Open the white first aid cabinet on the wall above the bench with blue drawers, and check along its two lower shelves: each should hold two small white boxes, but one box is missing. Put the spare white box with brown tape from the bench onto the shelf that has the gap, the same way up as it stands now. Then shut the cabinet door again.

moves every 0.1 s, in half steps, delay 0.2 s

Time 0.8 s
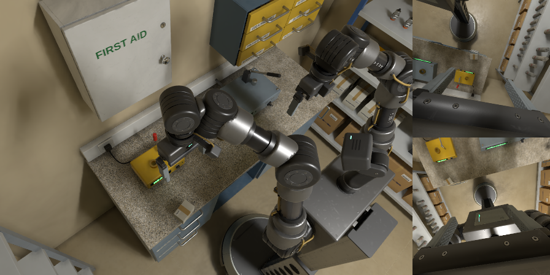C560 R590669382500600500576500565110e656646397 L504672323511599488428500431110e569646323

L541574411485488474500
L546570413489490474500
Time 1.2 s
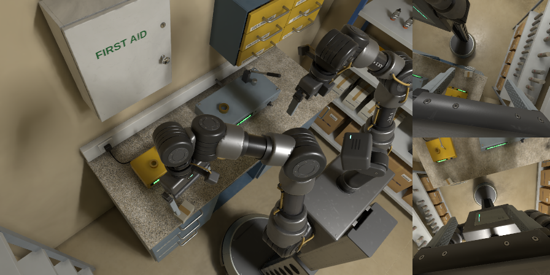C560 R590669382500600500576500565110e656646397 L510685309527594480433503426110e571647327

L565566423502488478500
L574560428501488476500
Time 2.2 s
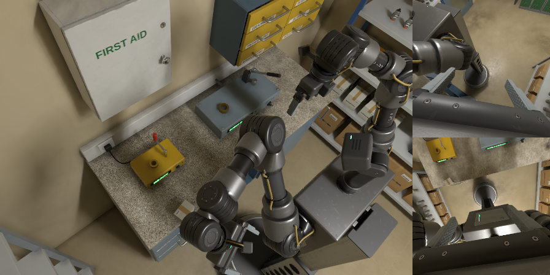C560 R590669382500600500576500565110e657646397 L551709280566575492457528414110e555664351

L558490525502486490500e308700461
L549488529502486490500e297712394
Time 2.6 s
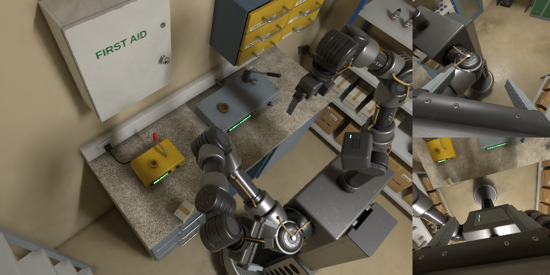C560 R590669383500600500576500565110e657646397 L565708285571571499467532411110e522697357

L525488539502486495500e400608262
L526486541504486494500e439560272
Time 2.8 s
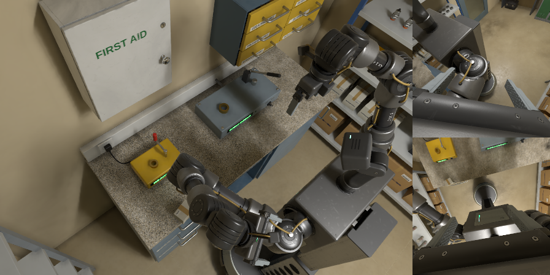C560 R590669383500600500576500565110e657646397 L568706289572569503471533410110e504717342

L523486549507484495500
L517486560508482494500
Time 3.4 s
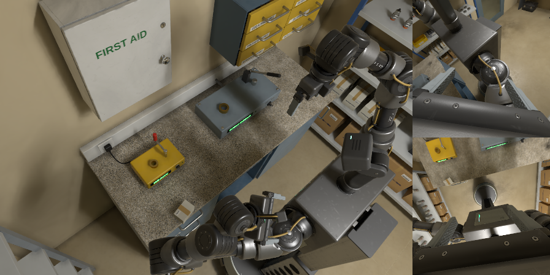C560 R590669382500600500576500565110e657646398 L573703304573566517486539409110e492728280

L464492621528466504500
L456496623529466507500
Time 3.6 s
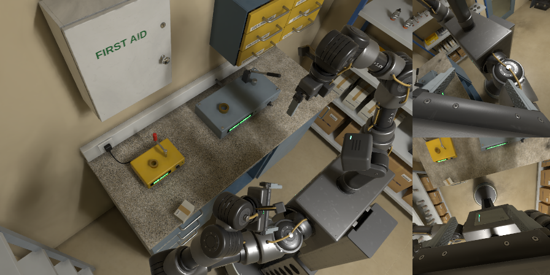C560 R590669382500600500576500565110e656646397 L572702314572564528495544410110e495723270

L447498622528466510500
L441500618527466513500
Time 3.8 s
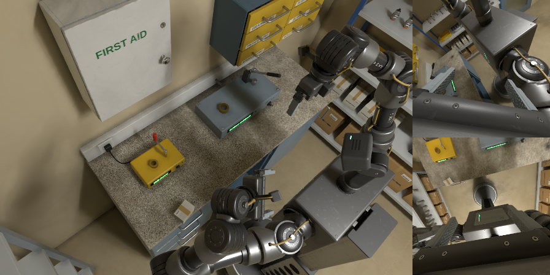C560 R590669382500600500576500565110e656646397 L568701326567562541504552415110e496719267

L438502615523468514500
L435502614523470514500e499480524
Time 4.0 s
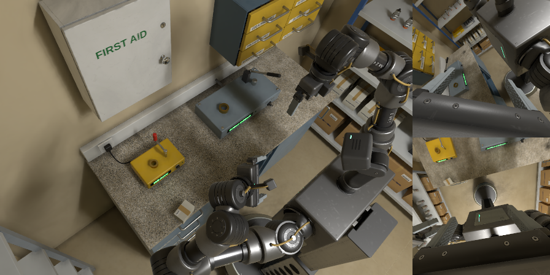C560 R590669382500600500576500565110e656646397 L561701341558559556512562422110e496714271

L432502613522470517500e501480517
L431502609522468517500e502480514
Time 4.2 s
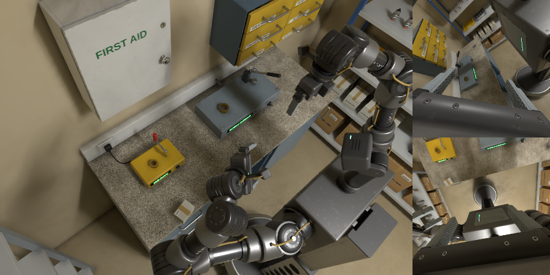C560 R590669382500600500576500565110e656646397 L556702349551558563515566427110e496713273

L430504607522468517500e498486527
L427504606522470517500e495494539
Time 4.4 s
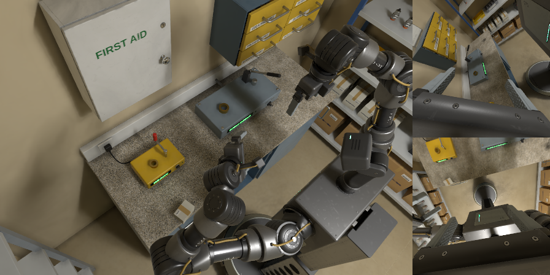C560 R590669382500600500576500565110e656646397 L549702360542556572518572433110e496711275

L426506607522470517500e494498548
L424506608520468518500
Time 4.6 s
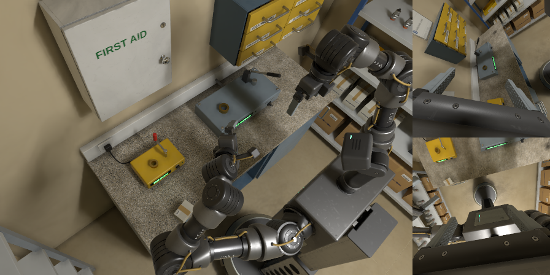C560 R590669382500600500576500565110e656646397 L543703371531553579520578440110e496710277

L425506605521468519500
L426504603523468519500
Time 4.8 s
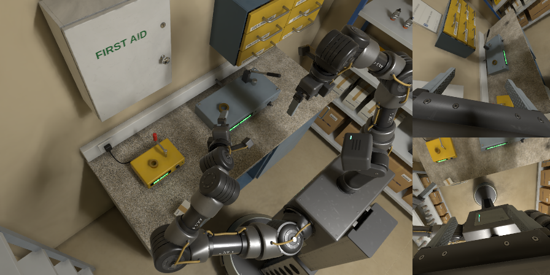C560 R590669382500600500576500565110e657646397 L535703381520548585521583448110e495710282

L428504602523468519500
L429506599523468519500
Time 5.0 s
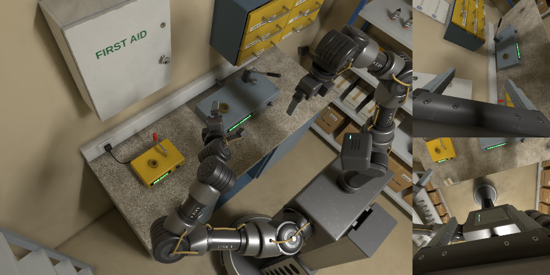C560 R590669382500600500576500565110e656646397 L528704391508544590520587456110e494710288

L427508596521468519500
L428508593521466519500
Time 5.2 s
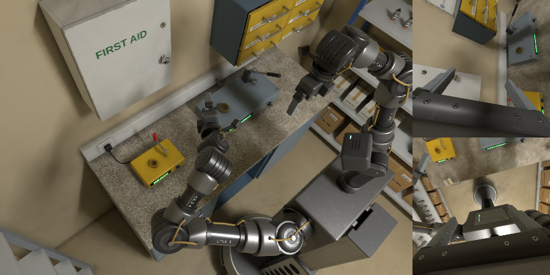C560 R590669382500600500576500565110e656646397 L519705404493535593519592467110e493712298

L431506590521466519500
L434508586523466519500
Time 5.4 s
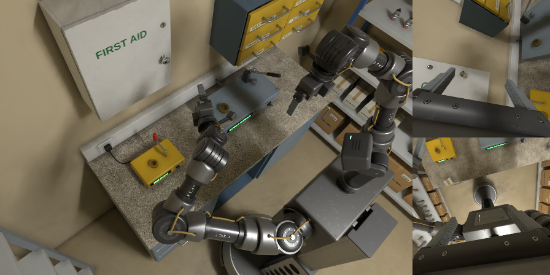C560 R590669382500600500576500565110e656646397 L511706413481528594515596475110e493714305

L437508583520466518500
L439508577520466518500e508532566
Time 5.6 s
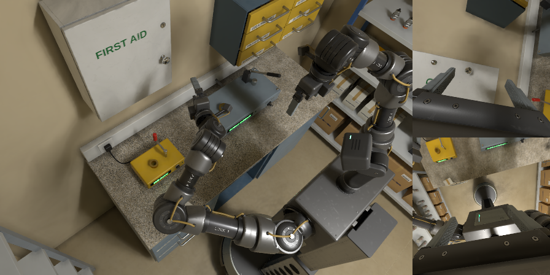C560 R590669382500600500576500565110e656646397 L506706420472522593513597481110e493716308

L442506574518466516500
L450506562517468515500
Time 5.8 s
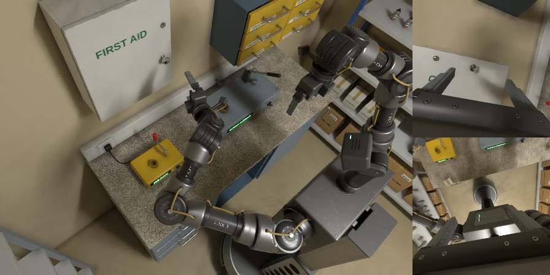C560 R590669382500600500576500565110e656646397 L500707428461514591508599489110e493720315

L463506546513476510500e510510535
L473504529508484508500e507488517
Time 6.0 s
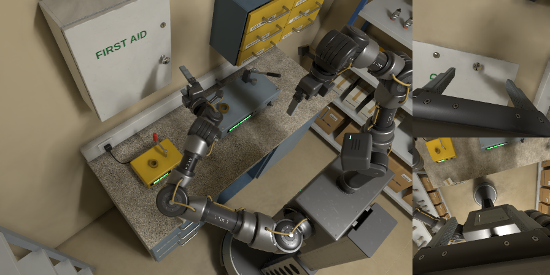C560 R590669382500600500576500565110e656646397 L494708436448505585503600496110e495724324

L485500511
L496498500503496501500
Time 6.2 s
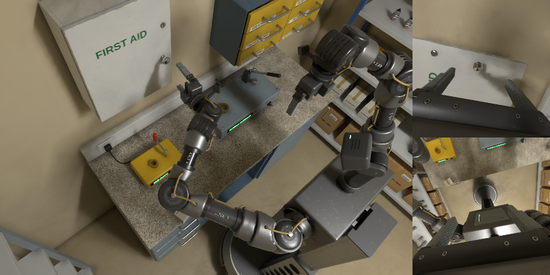C560 R590669383500600500576500565110e656646397 L491709440443501582501600499110e496723326

hold
L500500500
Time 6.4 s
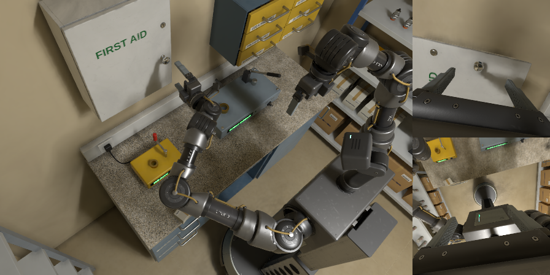C560 R590669383500600500576500565110e656646397 L490709440442500582500600499110e496722326

L499500503500500500460
L492498512500500500460e503490501
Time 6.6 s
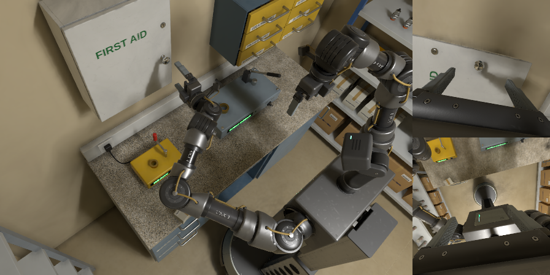C560 R590669382500600500576500565110e657646397 L490709440442500581500600500110e496722327

L483494527500500500460e508474508
L470490543500500500460e514458518
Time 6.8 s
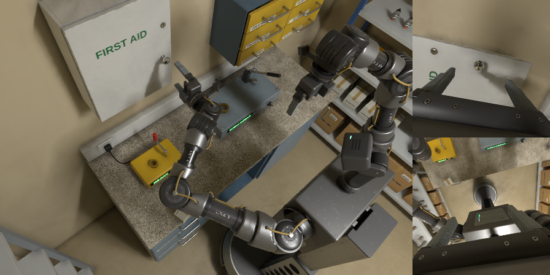C560 R590669382500600500576500565110e657646397 L490709440442500581500600500110e496722327

L461488557500500500468e522450526
L459490558e523456529
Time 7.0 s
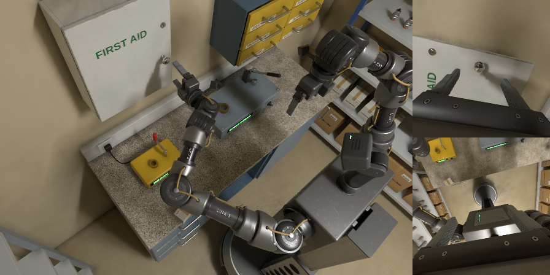C560 R590669382500600500576500565110e657646397 L488708444442500581500600500083e496720327

L463494552e523462529
L471498540e519474525
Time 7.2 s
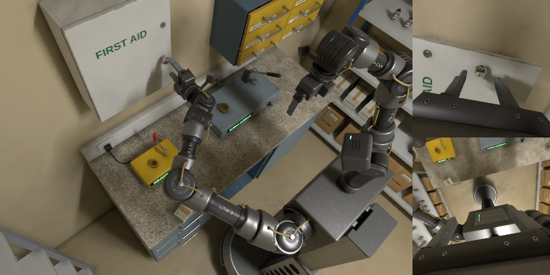C560 R590669382500600500576500565110e656646397 L483707449442500581500600500058e498715330

L479498526e514482518
L488500514e508492510
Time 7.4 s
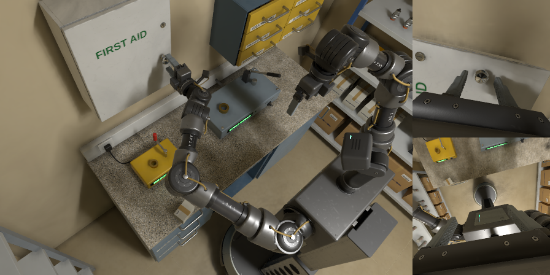C560 R590669383500600500576500565110e656646397 L480707455442500581500600500058e501711333

L495498504
hold
